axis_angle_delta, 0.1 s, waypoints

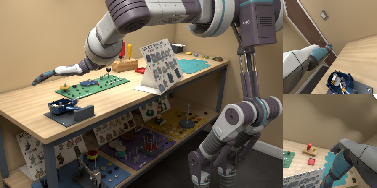R 597 67 567, 0 0 -100, 100 0 0, 119, tips 21 -14 152, 30 130 154, 6 130 155. L 306 817 118, 11 36 -92, -27 -88 -38, 20, tips 75 -123 95, 32 -159 138, 6 -169 143. Base. Camera -923 989 584, 83 -42 -37, -44 -90 3

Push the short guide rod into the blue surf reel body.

right position: 0.0 0.0 0.0; rotation: -0.14 0.57 0.81 0.1; thumb: 0.0 0.0 0.0
left position: 0.0 -0.1 0.0; rotation: -0.14 0.27 -0.95 0.3; gripper: 0.0; thumb: -2.6 5.0 1.2; index: -0.7 9.2 1.8; middle: 0.2 11.2 -3.5
base: 0.0 0.0 0.0
